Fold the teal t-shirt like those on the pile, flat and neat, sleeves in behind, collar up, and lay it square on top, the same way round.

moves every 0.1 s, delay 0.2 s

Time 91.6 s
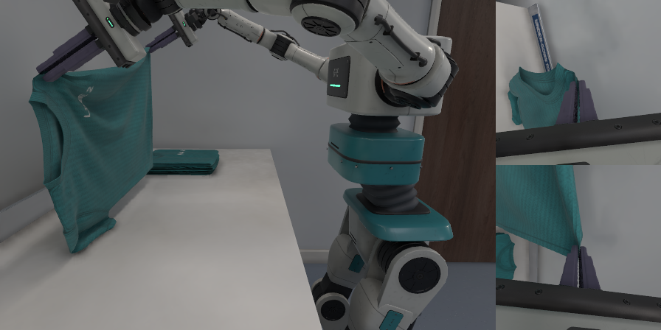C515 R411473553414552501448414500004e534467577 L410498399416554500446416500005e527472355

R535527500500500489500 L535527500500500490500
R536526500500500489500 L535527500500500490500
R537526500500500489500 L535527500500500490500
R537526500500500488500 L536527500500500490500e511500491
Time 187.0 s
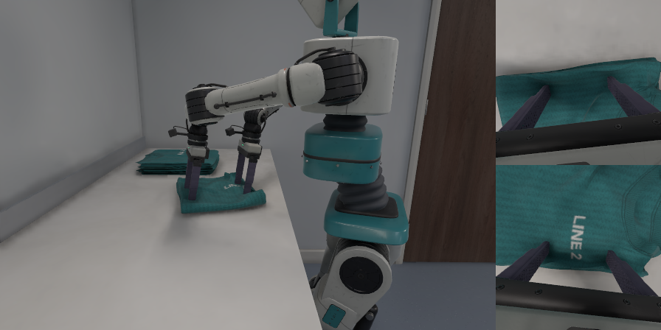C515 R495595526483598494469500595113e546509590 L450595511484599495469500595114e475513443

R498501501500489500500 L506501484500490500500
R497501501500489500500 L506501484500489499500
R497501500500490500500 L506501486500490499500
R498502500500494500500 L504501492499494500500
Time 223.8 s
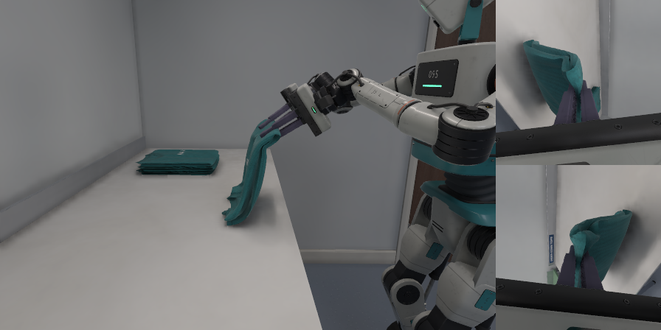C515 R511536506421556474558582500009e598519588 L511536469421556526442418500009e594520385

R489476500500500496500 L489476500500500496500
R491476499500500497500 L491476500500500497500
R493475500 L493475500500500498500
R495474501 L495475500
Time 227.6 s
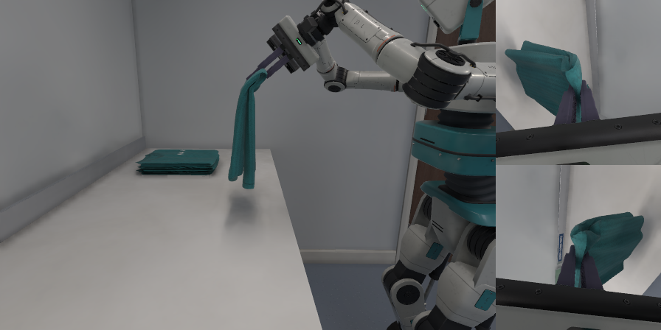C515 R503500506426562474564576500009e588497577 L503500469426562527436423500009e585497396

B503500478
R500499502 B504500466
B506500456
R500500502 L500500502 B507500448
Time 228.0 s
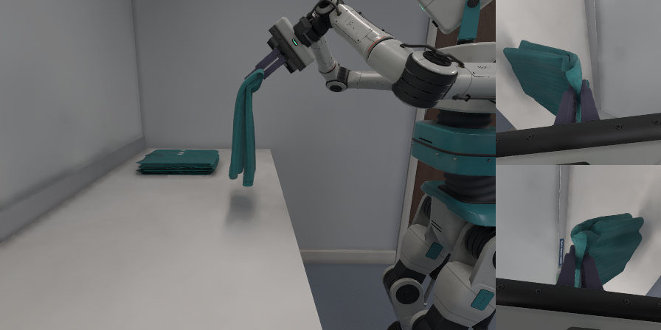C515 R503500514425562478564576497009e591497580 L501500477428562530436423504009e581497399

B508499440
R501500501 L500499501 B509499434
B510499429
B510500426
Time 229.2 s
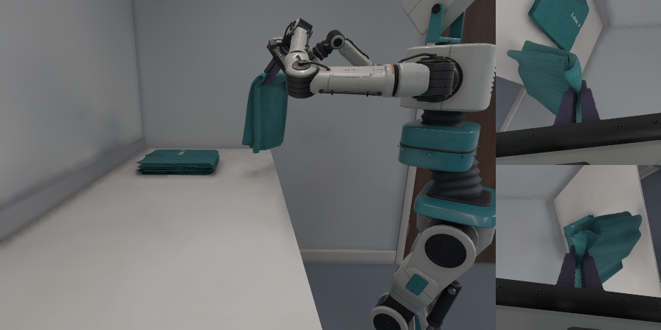C515 R540499610426562525551576460009e649497612 L517500581458562566450424540009e537497470

R499499499 B504500468
L500499498 B503500479
B502500490
R499500499 L499500498 B504500498
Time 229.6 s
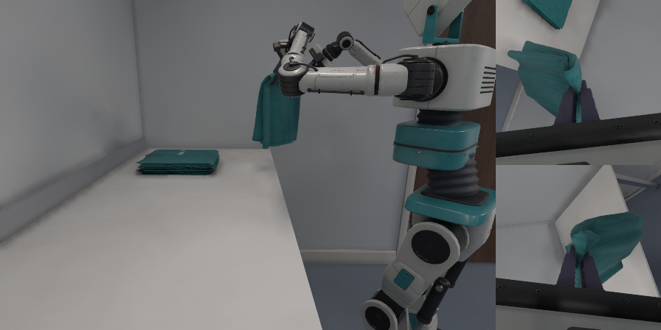C515 R553500624429562534546576454009e664497614 L527500598466562571455423546009e534497488

L500500499e498498497 B513500501
R499501500500500500500 B526500501
B539500500
B548500500
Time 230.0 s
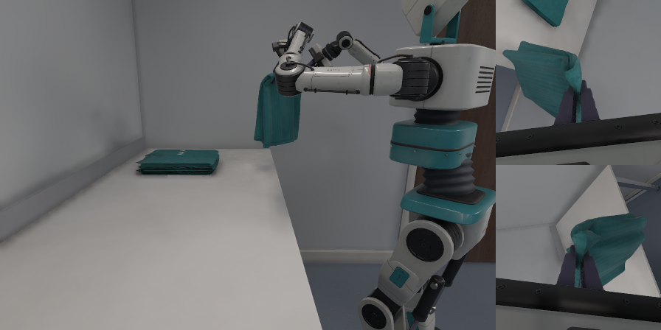C515 R552499628430562535545577454009e663496616 L526499602467562572456423546009e531497492

B555500500
R500499500 B560500500
B562500500
B561500500
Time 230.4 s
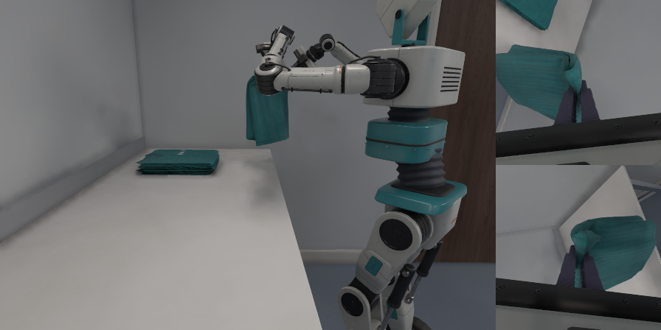C515 R537499645430562535545577454009e649496631 L510499619467562571455423546009e517497506

B558500500
B553500500
B546500500
B537500500
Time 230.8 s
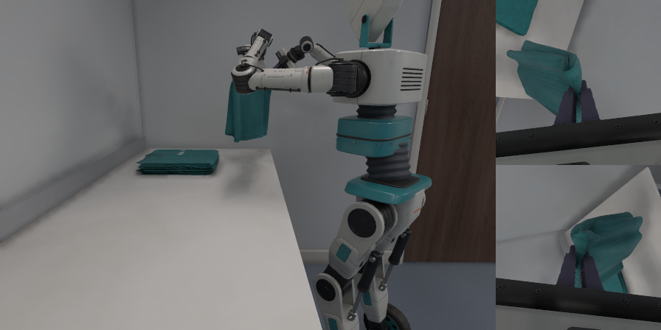C515 R518500665430562535545576454009e631496651 L491500639467562571455424546008e499497526

R501499499500500501500 B525500500
B513500500
B504500503
B504500512
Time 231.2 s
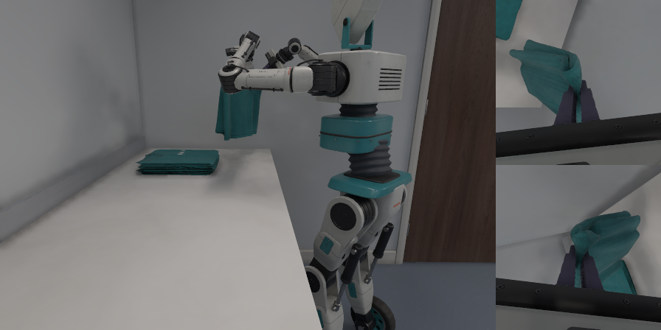C515 R507500676430562535545576454009e619496663 L481500650468562571455424546008e487497539

B508500524
R498501500 L497501500 B514500536
R497501500 B519501547
L499500499 B523501556
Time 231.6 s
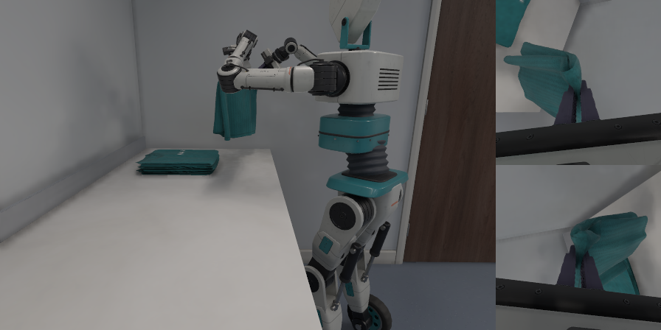C515 R499499672428562531547577456009e613497665 L474499644463562569453423544009e485497536

L499500498 B526501564
R499500499 B527502569
B528502572
B529502574
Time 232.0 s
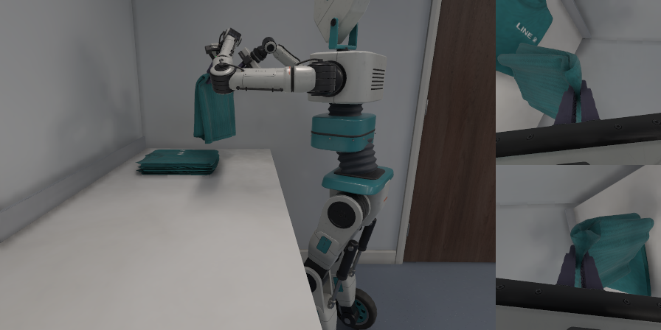C515 R469500656423562517554577465009e584497670 L449499624452562562446423535009e481497521

B528502573
R500500500500499500500 L500500500 B527502570
R501499500 L500500499500499500500 B525502564
B522501557
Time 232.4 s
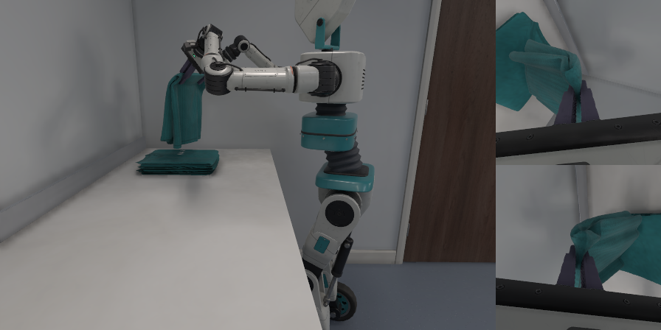C515 R440500633422562502560577477009e545496669 L427500598440562551440423523008e479497500

L501499501 B518501548
B514500537
R502499501 L501499501 B510500526
B505500514
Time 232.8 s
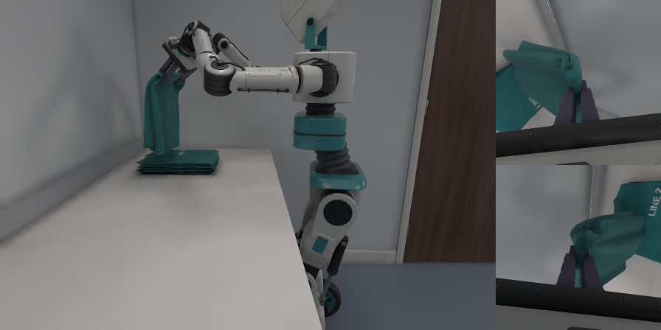C515 R417500605423562486564576489009e516496662 L411500568431562538436423511008e480497484

R501499502 L501500502
hold
hold
hold
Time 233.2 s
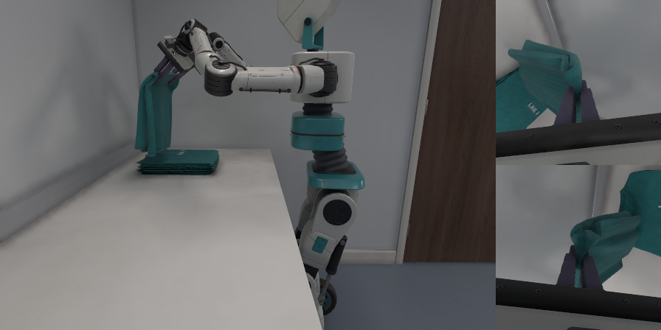C515 R414499600423562483564577492009e508497659 L409500563430562535436423508008e481497480

hold
hold
hold
hold
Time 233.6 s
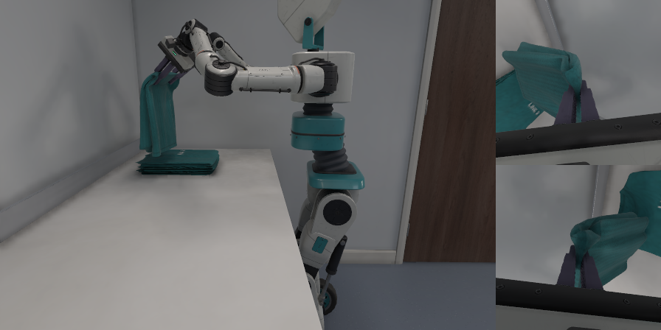C515 R414499600423562483564577492009e508497660 L409500563430562535436423508008e481497480

hold
hold
hold
hold
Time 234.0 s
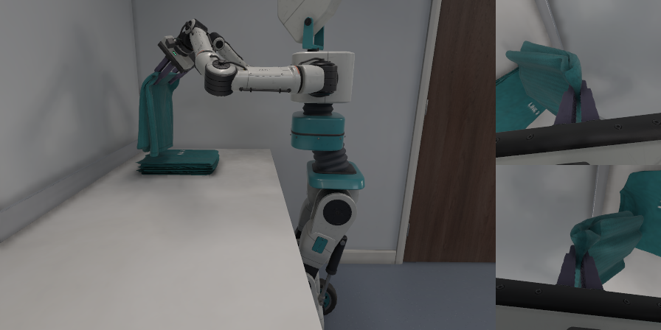C515 R414499600423562483564577492009e508497660 L409500563430562535436423508008e481497480

hold
hold
hold
hold
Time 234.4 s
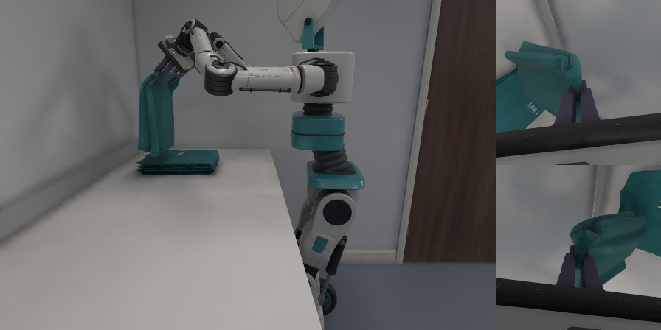C515 R414499600423562483564577492009e508497659 L409500563430562535436423508008e481497480

hold
hold
hold
hold
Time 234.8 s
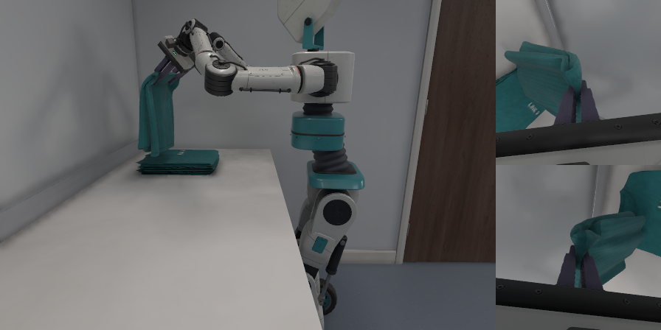C515 R414499600423562483564577492009e508497659 L409500563430562535436423508008e481497480

hold
hold
hold
hold
hold
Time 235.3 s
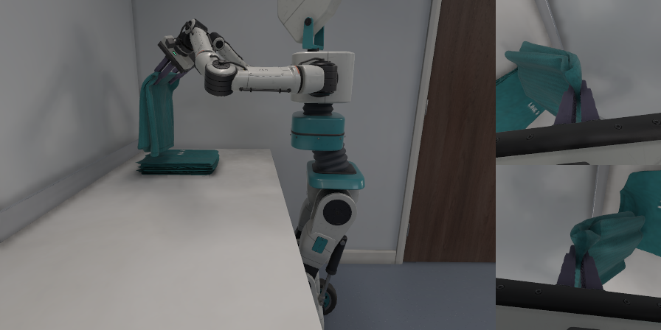C515 R414499600423562483564577492009e508497659 L409500563430562535436423508008e481497480

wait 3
R499500501 L499500501
R497501502 L498501502
R496501504500499501500 L496501503500499501500
R495501505 L495501505
R493502506500499501500 L494502506500499501500
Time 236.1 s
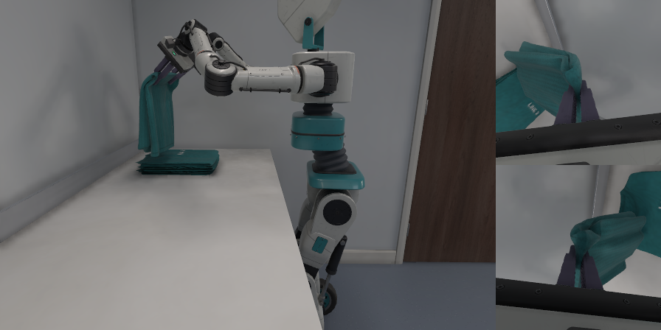C515 R413500600423562483564577492009e508497659 L409500563430562535436423508008e481497480

R492502507500499502500 L493502506500499502500
R490503508500499502500 L492503507500499502500
R489503509501499502500 L490503509501499502500
R487504511501499503500 L489503511501498503500
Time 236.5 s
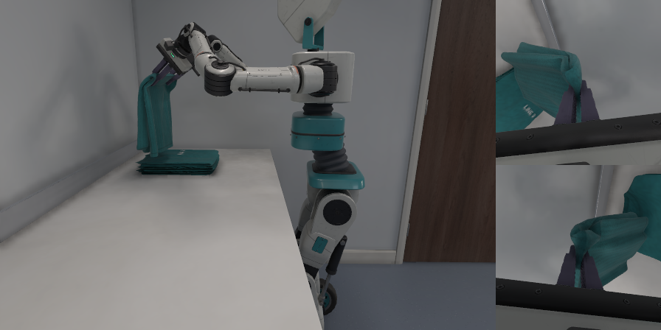C515 R410501603422560482562578493009e509498661 L405501566428561534438422507008e481497483

R485504512500498503500 L488504511500498503500
R485504513500498503500 L487504513500498503500
R484504514500498503500 L486504513500498503500
R483504514500499503500 L486504513500498504500
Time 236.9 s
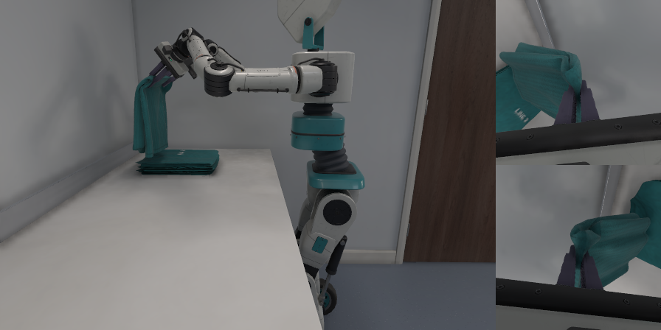C515 R403502608421557480559580494009e509500661 L400503571425558532441420506008e480498488

R483504514501499504500 L486504513501498504500
R484505513501498504500 L486504513501498503500
R484505514500498503500 L486504513500499503500
R484505514500498503500 L486504513500499503500
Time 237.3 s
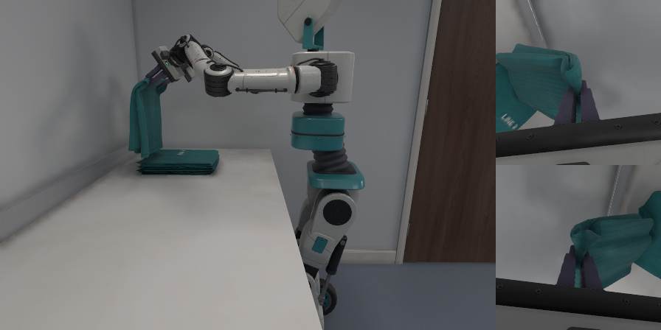C515 R396504614418554479556583496009e510502662 L394505577421554530444417503008e479498495

R484504513501498503500 L486504513500498503500
R484503513501499503500 L487504512500498503500
R485503512500499503500 L488503511501498504500
R487503510500499503500 L489503510501498503500
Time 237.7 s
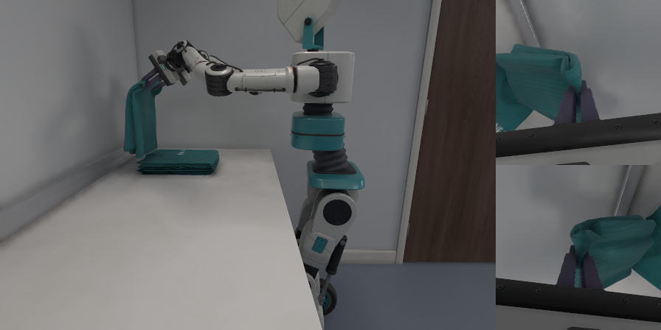C515 R388507620417551476552585498009e509503661 L387507583419551528448415502008e479498503

R488503510501499503500 L490503510500499502500
R490503509500499502500 L491502509500499502500
R492502508500499502500 L493502507500499502500
R493502506500499502500 L494501505500499502500
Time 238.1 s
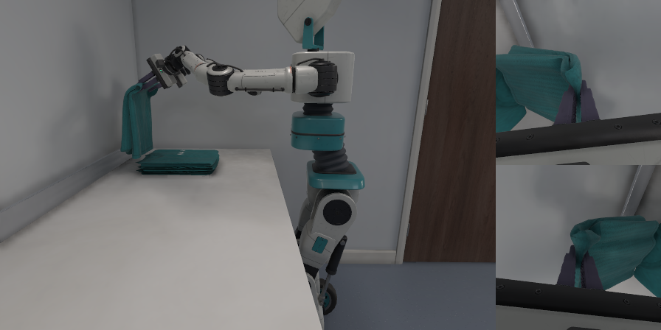C515 R383508625416547475549587500009e508504659 L382508588416548526451413501008e480498510

R494501504 L495501504500499502500
R496501503501500501500 L496500503
R497500503 L498500502
R498500502500500501500 L499500501
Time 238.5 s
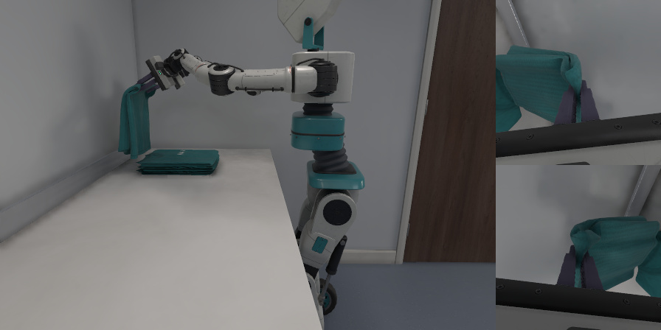C515 R380509627415546474548588500009e507504657 L380509590415546525453412500008e480498514

hold
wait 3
R501500500
R502499501
hold
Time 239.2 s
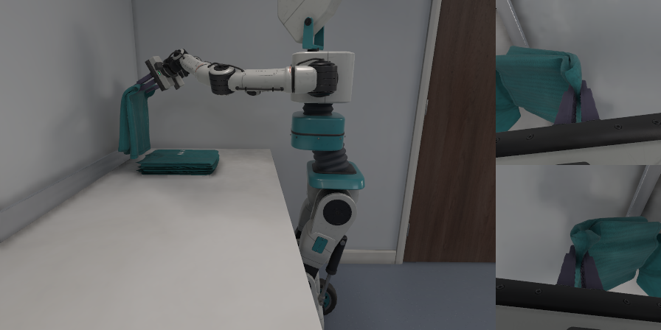C515 R379509628415545474547588500009e507504656 L379509590415546525453412500008e481498515

hold
R500500500
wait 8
R501501500 L501501500
R503503500 L503503500
R505506500 L505506500
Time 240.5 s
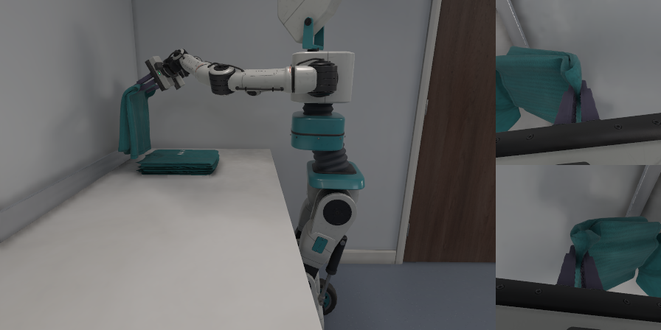C515 R379509628415545474547588500009e507504657 L379509590415546525453412500008e481498515

R507508499 L506508499
R509508499500499500500 L509508499
R511509500 L512508500
R515509500 L515509500
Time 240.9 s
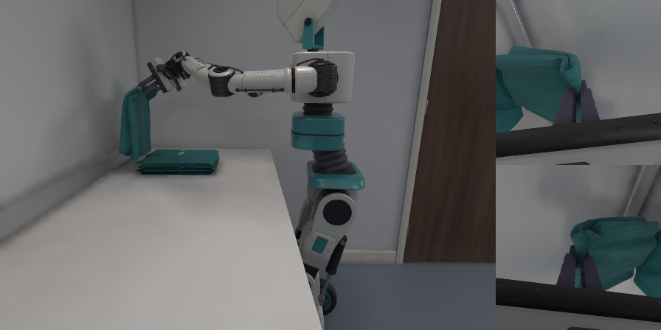C515 R381512628415545474547588500009e509507659 L381512590415546525453412500008e480500514

R518509501 L517510500
R518510500 L518510500
R518510500e513505515 L518510500e499506491
R518510500500500499500 L517510500500500499500e500505491
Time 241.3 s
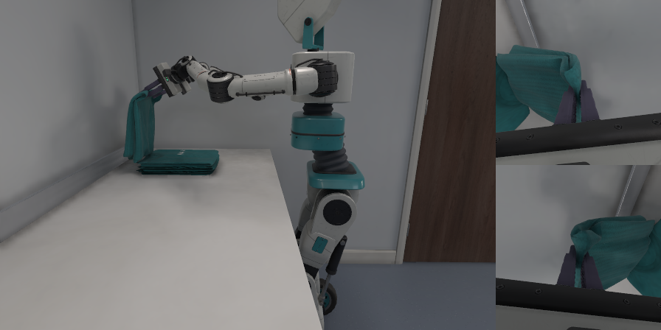C515 R388516628415545474547588500009e513511665 L388516590415545525453412500008e480504509

R518510500 L518510500e500506493
R518510500500499498500 L518511500500500499500
R517511500 L517511500500500499500
R517511500500500499500 L517511500500499498500
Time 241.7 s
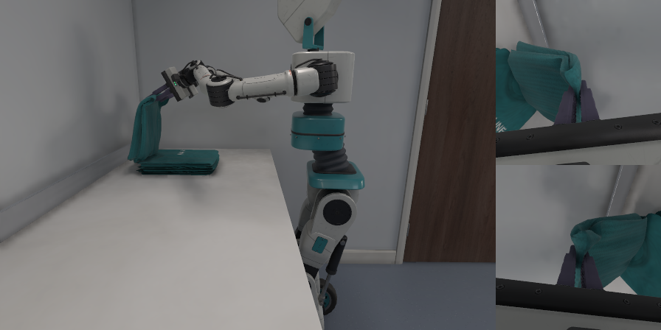C515 R396520628415546474547588500009e520514671 L396520590415546525452412500008e480507505

R517511500 L517511500
R517511501501500499500 L516511500500500499500
R516512500 L516512500
R516513500 L516514501
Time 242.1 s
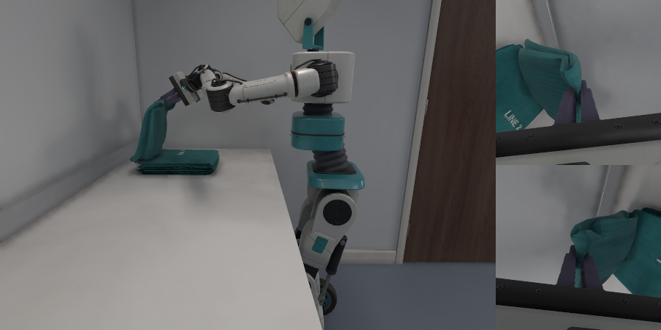C515 R404525628416547474549587500009e525517676 L403525590416548525451413500008e480511503

R516513500 L516514500
R515514500 L516513500
R515514500 L515513500
R515514501 L514515500
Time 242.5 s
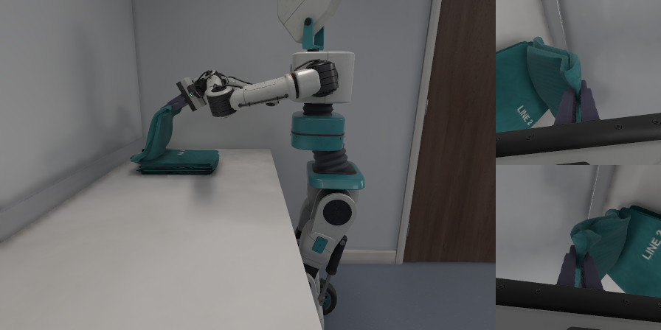C515 R411531628416548474550587501009e532519680 L411531591416548525450413500008e481515501

R514514500 L514515500
R514515500 L514515500
R514515500 L514515500
R514515500 L514515500
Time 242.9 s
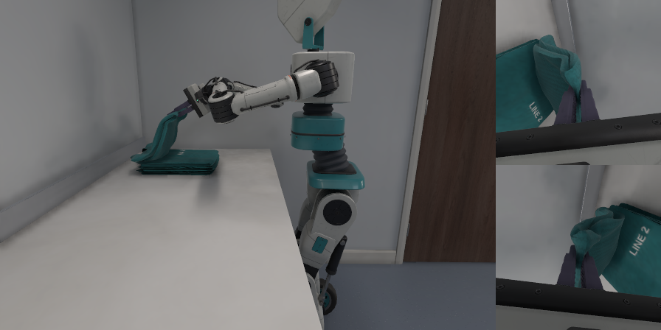C515 R417537628416548474550587500009e538522682 L416537590416548525450413500008e482519500

R514516500 L514515500
R513516500 L513515500
R513515501 L513516500e502505499
R512514500 L512515500e502505499
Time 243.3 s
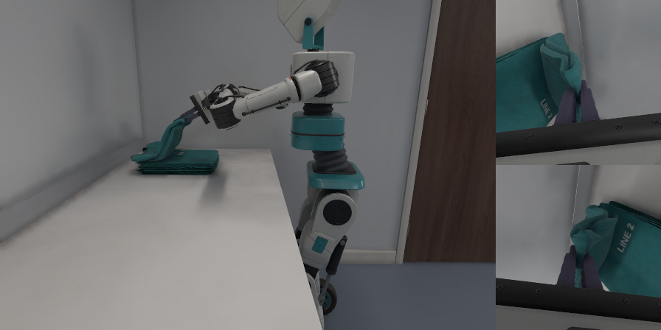C515 R424544628416548474550587500009e544524685 L424544590416548525450413500008e484524499

R510513500 L510512500
R508511500 L508511500
R507508500 L506509500
R505506500 L505506500
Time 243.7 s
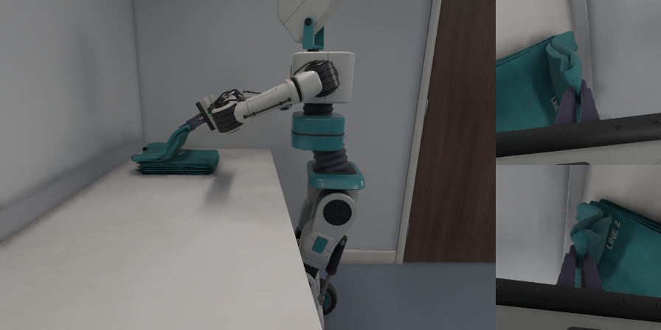C515 R428550628416548474550587500009e549525686 L428550590416548525450413500008e485527499

R503505500 L503504500
L501502500
hold
hold
